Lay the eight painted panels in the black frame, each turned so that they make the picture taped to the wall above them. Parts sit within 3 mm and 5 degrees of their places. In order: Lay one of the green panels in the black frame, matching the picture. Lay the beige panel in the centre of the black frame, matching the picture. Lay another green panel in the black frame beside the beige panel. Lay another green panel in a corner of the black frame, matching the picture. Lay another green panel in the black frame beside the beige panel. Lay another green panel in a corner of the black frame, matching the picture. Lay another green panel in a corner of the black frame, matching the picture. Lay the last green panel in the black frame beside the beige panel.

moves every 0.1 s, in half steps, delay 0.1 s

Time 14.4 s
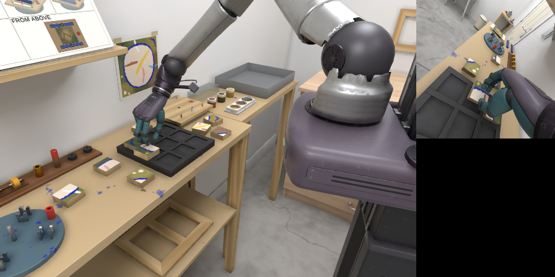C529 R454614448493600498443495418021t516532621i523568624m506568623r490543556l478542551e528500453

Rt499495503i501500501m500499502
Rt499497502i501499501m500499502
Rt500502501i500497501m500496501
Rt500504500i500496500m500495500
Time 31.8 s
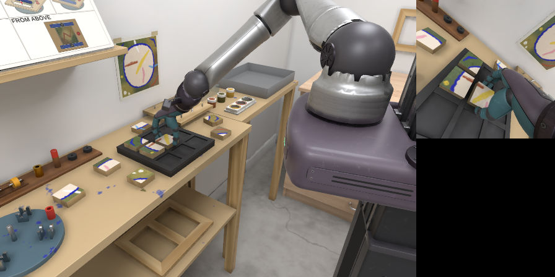C529 R464622463500600499418501557054t516512624i524581626m506580625r490542556l478542551e554513464

Ri500506500r500497503l500499504
Rt500497500i500503500r500499506l500499503
Rm500501500l501498503
R500484496t500501500r500499503l501498503
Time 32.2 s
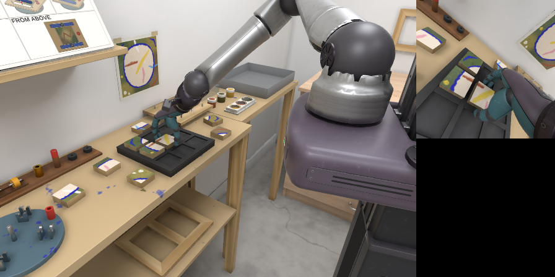C529 R464622463500600499418501557066t515506624i524587626m506587625r490540560l478540555e554513464

R497462492500504500500r500500502l501499503
R480446475500512500500r500500502
R456446447500524500500r500501503l500500502e451478487
R433460418500538500500r500500502
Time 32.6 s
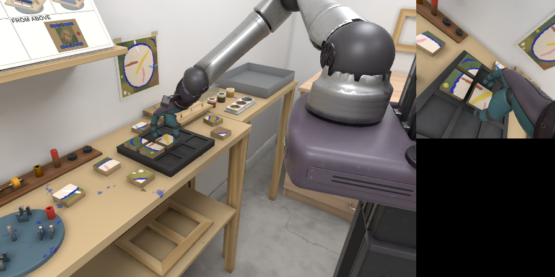C529 R463618462500600499419501559065t515507624i524587626m506587625r490540564l479539558e553509463

R419478400500550500500r500500502
R412490395502558501500e359540471
R413496393502566501500e349548458
R414498396502570501500e346552444
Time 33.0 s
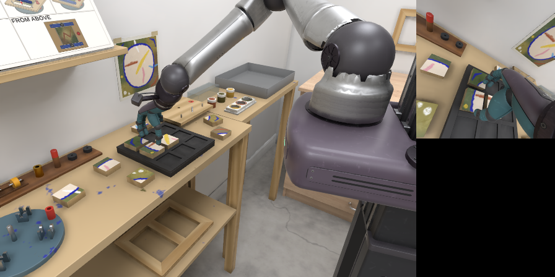C529 R452613449500600499435501576065t515507624i524587626m506587625r490540566l479539559e538510460

R418498397502572501500e345552429
R418498397503574499500e350552416
R419498400501574498500e357552404
R419500400501574498500e364558391
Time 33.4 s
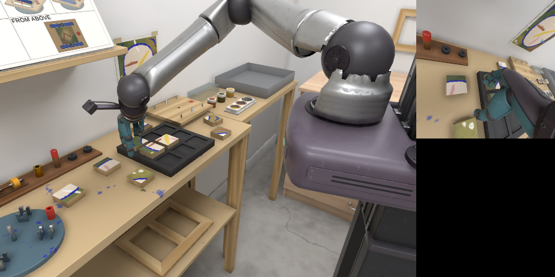C529 R438613434499600500467500595065t515507624i524587626m506587625r490540566l479539559e515518451

R419500398500574500500e378558384
R418500397500572500500e382560368
R416498395500570500500
R414502396500564500500
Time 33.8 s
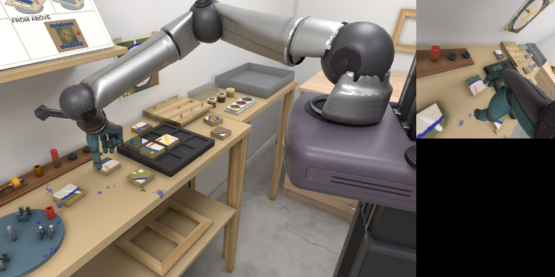C529 R425614419500600500507500600065t515507624i524587626m506587625r490540566l479539559e494527434

R416508396500558500500
R431522413500548500500
R453538439502538501500
R476542467502524501500
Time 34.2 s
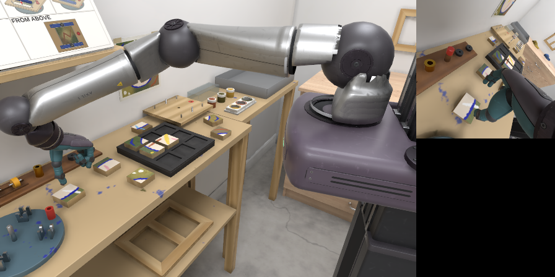C529 R411615403500600500539500592065t515507624i524587626m506587625r490540566l479539559e480536409

hold
hold
hold
hold
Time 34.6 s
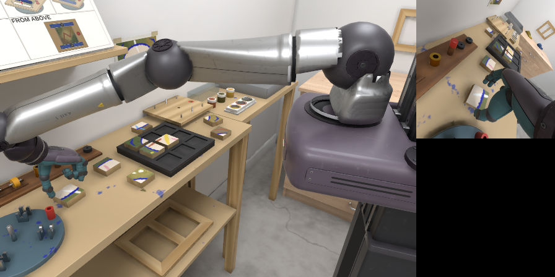C529 R408620398500600501548499588065t515507624i524587626m506587625r490540566l479539559e477542398

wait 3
R503498503
R504498506
hold
hold
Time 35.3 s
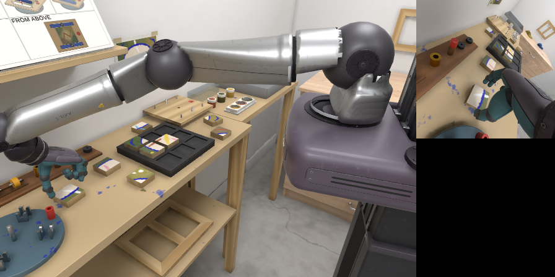C529 R408620399500600501548499588065t515507624i524587626m506587625r490540566l479539559e477542398

hold
hold
R504514500
R504528500498500499500
R506536500
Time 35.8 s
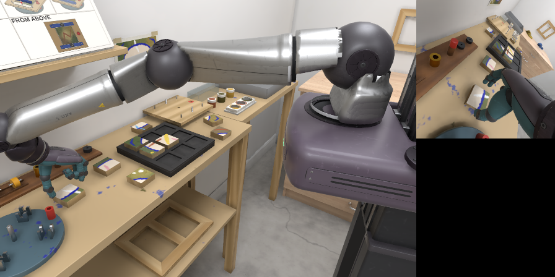C529 R408621399500600501548500588065t515507624i524587626m506587625r490540566l479539559e477542398

R504530501
R504520501
hold
hold
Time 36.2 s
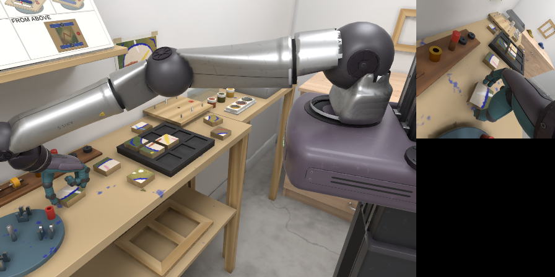C529 R408626399501600500548500588065t515507624i524587626m506587625r490540566l479539559e477546396

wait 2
Rt500505500i500495500m500495500
hold
Rt499505500i500495500m500495500
Rt499505500i500495500m500495500
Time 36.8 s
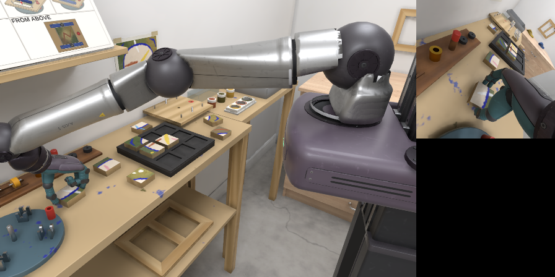C529 R408626399500600500548500588058t516510624i524583626m506583625r490540566l479539559e477546396

Ri500495500m500495500
Rt500499500i500499500m500500501
Rt501506500i500498500m500498500r500500499
Rt501514499i499495500m500495499r500500497l501501498
Rt502519498i499492499m500492498
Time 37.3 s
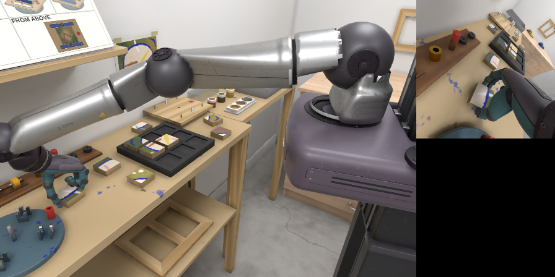C529 R408626399501600500548500588054t515511624i524580626m506581626r490540566l479539559e477546396

Rr500500497l501501497
R504484501t501518497i499490498m500490497r500500497
R504456501i499490499r500500497l500500498
R511430515499488502500r500500497l500500498
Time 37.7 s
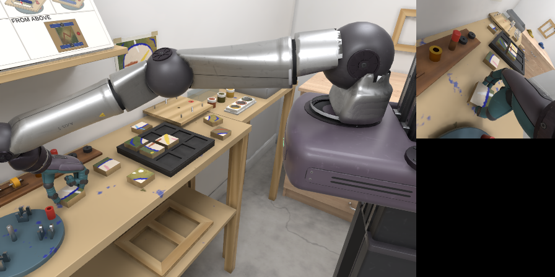C529 R408626399501600500548500588051t515514624i524580625m507580625r490540562l479540556e477546396

R522420538499468502500m499491498r500500497l500500498
R538428562502444501500e543422639
R550450582504424501500r500501497l500501498
R556470588505412504500
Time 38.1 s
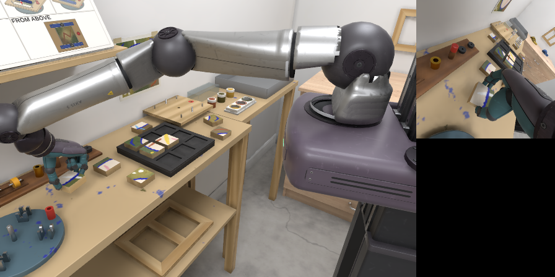C529 R410616403500600500536500593051t515513624i523579626m506579625r490540559l479540554e480536409

R556484588506404507500
R557488584507400509500r499501499l500501499
R556490582506398511500e619436630
R555492579506396513500e633442622
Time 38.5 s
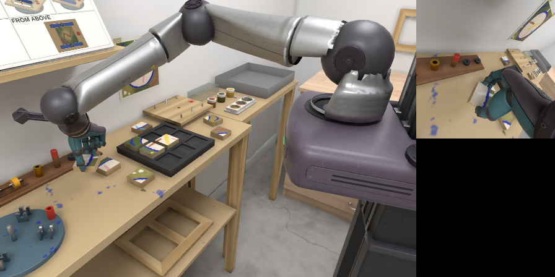C529 R417612417496600503488497599051t515513624i523579626m506579625r490541557l478541552e493525432

R554494577504394512500r500502499e642450611
R553494574501394509500e645450595
R551494573500394504500e643454579
R548498575500394500500
